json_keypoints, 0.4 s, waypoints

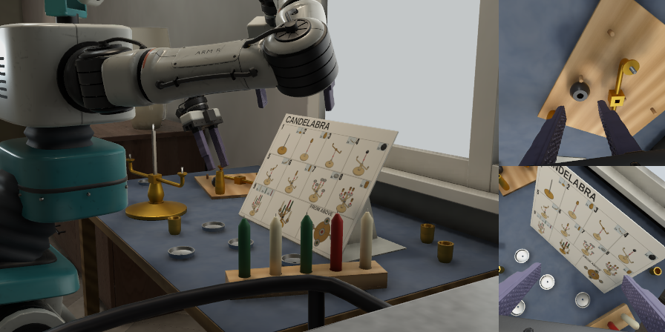R 428 -235 306, 34 19 -92, 48 -88 0, 128. L 595 312 76, 13 -40 -91, 95 30 0, 51. Base. Camera -299 -1094 401, 57 80 -19, 81 -58 0
{"right": {"points": [386.7, -257.3, 416.4, 392.3, -169.8, 306.0, 463.3, -299.6, 305.9]}, "left": {"points": [580.0, 359.6, 184.8, 628.9, 322.2, 75.9, 561.3, 301.1, 75.8]}, "base": [0.0, 0.0, 0.000]}

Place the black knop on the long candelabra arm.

{"right": {"points": [386.7, -257.3, 416.5, 392.3, -169.8, 306.1, 463.3, -299.6, 305.9]}, "left": {"points": [579.9, 357.7, 145.1, 628.8, 320.2, 36.2, 561.1, 299.2, 36.2]}}
